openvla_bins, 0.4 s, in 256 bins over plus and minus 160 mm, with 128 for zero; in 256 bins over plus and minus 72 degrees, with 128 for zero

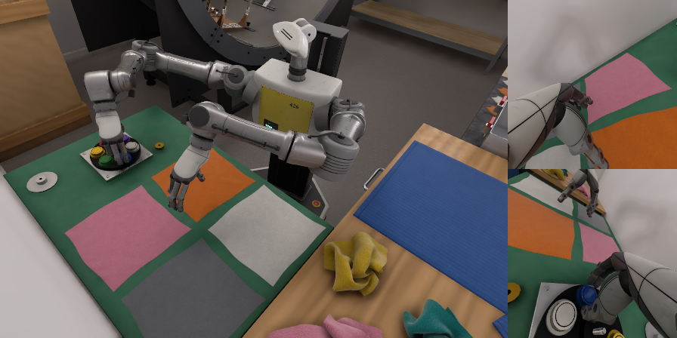R -443 -52 1024, -6 70 72, 31 69 -65, 44, tips 14 21 134, 25 81 136, 7 81 135, -11 44 71. L -195 62 886, -5 70 72, 50 -60 62, 104, tips 9 10 133, 25 -112 135, 7 -113 135, -11 -113 131. Base. Camera 1593, 6 -70 -71

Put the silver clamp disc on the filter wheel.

129 115 114 128 128 128 108 128 128 128 128 128 128 128 128 128 128 128 128 128 128 128 128 128 128 255 128 128 128 128 128 128 128 128 128 128 128 128 128 128 128
